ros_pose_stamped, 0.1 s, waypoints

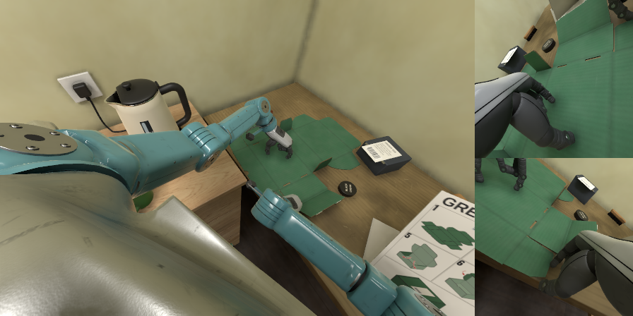R 372 78 16, -1 15 -99, 87 -48 -8, 17, tips 15 24 125, 15 69 125, 7 44 74. L 573 207 17, 2 0 -100, -36 93 -1, 42, tips 16 -8 124, 15 -86 126, 6 -43 74. Base. Head 38 53. Camera 103 44 618, 47 37 -80, 62 -78 0
right_pose: {position: {x: 0.3720, y: 0.0776, z: 0.0159}, orientation: {x: -0.860, y: -0.505, z: -0.031, w: 0.067}}
right_gripper: {position: 0.0168}
right_thumb: {thumb_x: 0.0152, thumb_y: 0.0244, thumb_z: 0.1247}
right_index: {index_x: 0.0145, index_y: 0.0689, index_z: 0.1248}
right_middle: {middle_x: 0.0065, middle_y: 0.0436, middle_z: 0.0738}
left_pose: {position: {x: 0.5727, y: 0.2068, z: 0.0171}, orientation: {x: -0.185, y: 0.983, z: -0.002, w: 0.012}}
left_gripper: {position: 0.0419}
left_thumb: {thumb_x: 0.0162, thumb_y: -0.0077, thumb_z: 0.1241}
left_index: {index_x: 0.0146, index_y: -0.0860, index_z: 0.1256}
left_middle: {middle_x: 0.0065, middle_y: -0.0434, middle_z: 0.0741}
base: {forward: 0.0000, left: 0.0000, turn_left: 0.000}
head: {pan: 0.670, tilt: 0.930}

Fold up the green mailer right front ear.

right_pose: {position: {x: 0.3792, y: 0.0896, z: 0.0472}, orientation: {x: -0.856, y: -0.510, z: -0.037, w: 0.072}}
right_gripper: {position: 0.0180}
right_thumb: {thumb_x: 0.0151, thumb_y: 0.0246, thumb_z: 0.1247}
right_index: {index_x: 0.0156, index_y: 0.0716, index_z: 0.1256}
right_middle: {middle_x: 0.0065, middle_y: 0.0434, middle_z: 0.0734}
left_pose: {position: {x: 0.5682, y: 0.2073, z: 0.0038}, orientation: {x: -0.184, y: 0.983, z: 0.000, w: 0.004}}
left_gripper: {position: 0.0391}
left_thumb: {thumb_x: 0.0192, thumb_y: -0.0113, thumb_z: 0.1245}
left_index: {index_x: 0.0158, index_y: -0.0861, index_z: 0.1261}
left_middle: {middle_x: 0.0065, middle_y: -0.0434, middle_z: 0.0737}
base: {forward: 0.0002, left: -0.0001, turn_left: 0.000}
head: {pan: 0.654, tilt: 0.929}
